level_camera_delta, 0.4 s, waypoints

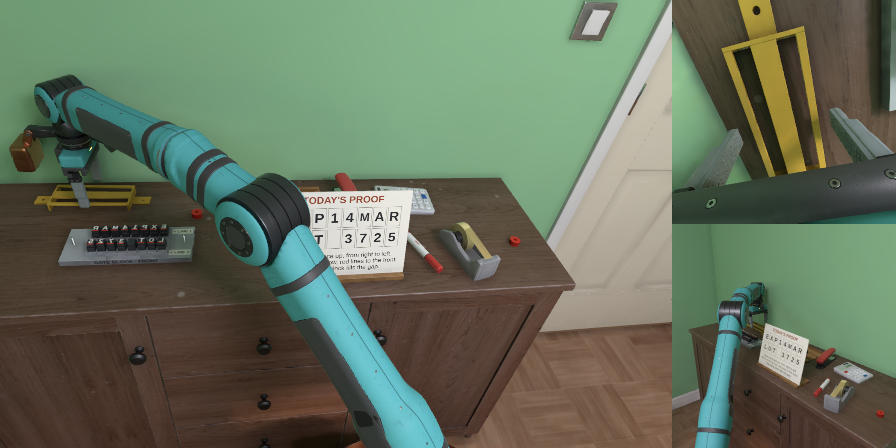R -509 706 902, 1 100 0, 11 0 -99, 96. Camera 745, 6 64 76, 100 -9 0

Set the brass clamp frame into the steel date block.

R500516500
